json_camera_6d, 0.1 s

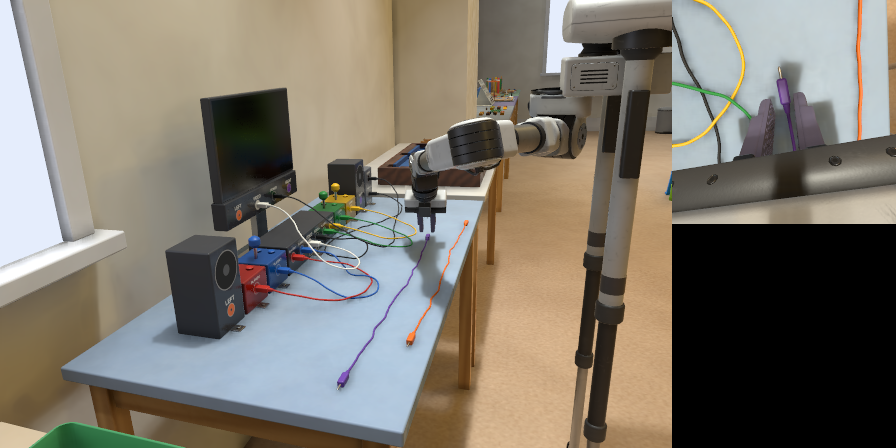R 262 9 1494, 16 74 65, 97 2 -25, 21. Base. Camera 500, -6 -96 -29
{"arm": {"position": [0.262, 0.009, 1.494], "rotation": [0.198, -0.671, 0.715, 0.968, 0.018, -0.252], "gripper": 0.021}, "base": [0.000, 0.000, 0.000]}

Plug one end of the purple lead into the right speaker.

{"arm": {"position": [0.265, 0.024, 1.509], "rotation": [0.208, -0.671, 0.711, 0.965, 0.024, -0.260], "gripper": 0.021}, "base": [0.000, 0.000, 0.000]}
